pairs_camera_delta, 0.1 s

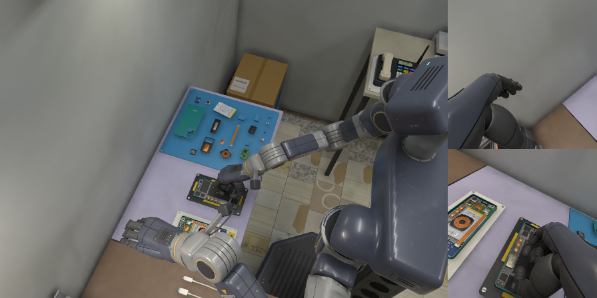R 9 155 1308, -11 76 65, -96 -25 13, 8, tips 17 30 107, 18 63 108, 7 44 74, -10 40 65, -21 39 59. L -153 206 900, -26 42 87, 84 55 -1, 96, tips 15 12 123, 21 -106 124, 4 -106 125, -12 -107 122, -28 -104 102. Base. Camera 2029, 4 -55 -84

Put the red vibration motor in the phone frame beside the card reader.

R: position x=+24 y=-35 z=+8 rotation rx=+5.1 ry=+0.7 rz=-2.9 grip=-2 thumb thumb_x=+0 thumb_y=+2 thumb_z=+0 index index_x=+0 index_y=-1 index_z=+0 middle middle_x=+0 middle_y=+0 middle_z=+0 ring ring_x=+0 ring_y=+0 ring_z=+0 little little_x=+0 little_y=+0 little_z=+0 | L: position x=+0 y=+0 z=+0 rotation rx=-0.1 ry=+0.0 rz=+0.0 | base forward=+0 left=+0 turn_left=+0.0
